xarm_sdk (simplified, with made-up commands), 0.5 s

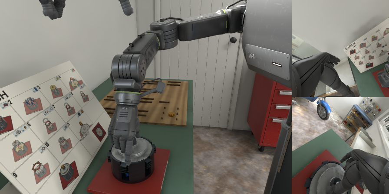R 500 119 101, -5 -20 -98, 26 95 -20, 52, tips 16 -8 102, 12 77 105, 5 36 62, -8 34 56, -18 32 50. L 537 224 421, 0 0 -100, -100 0 0, 81, tips 13 10 103, 18 -89 104, 3 -90 105, -11 -90 102, -24 -88 86. Base. Camera 477 527 410, -4 -92 -38, -100 5 -3
right.set_servo_cartesian([500.2, 119.3, 101.1, -168.2, 0.0, 164.9])
right.set_gripper_position(549)
right.move_thumb(15.5, -7.9, 101.8)
right.move_index(12.3, 77.4, 105.1)
right.move_middle(5.2, 36.2, 61.9)
right.move_ring(-8.2, 33.6, 55.6)
right.move_little(-17.5, 32.4, 50.0)
left.set_servo_cartesian([537.0, 223.8, 420.5, 180.0, 0.0, -89.9])
left.set_gripper_position(850)
left.move_thumb(12.6, 10.4, 103.3)
left.move_index(17.7, -89.0, 104.3)
left.move_middle(3.4, -89.5, 105.2)
left.move_ring(-10.5, -90.1, 102.1)
left.move_little(-23.7, -87.9, 85.7)
base.move(0.0, 0.0, 0.0)

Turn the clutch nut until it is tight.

right.set_servo_cartesian([526.3, 127.9, 100.5, -168.1, -0.2, 164.8])
right.set_gripper_position(349)
right.move_thumb(12.5, 3.6, 104.9)
right.move_index(12.3, 77.6, 105.1)
right.move_middle(5.3, 36.2, 62.0)
right.move_little(-17.3, 32.3, 50.1)
left.set_servo_cartesian([537.7, 224.1, 420.0, 179.9, 0.0, -90.0])
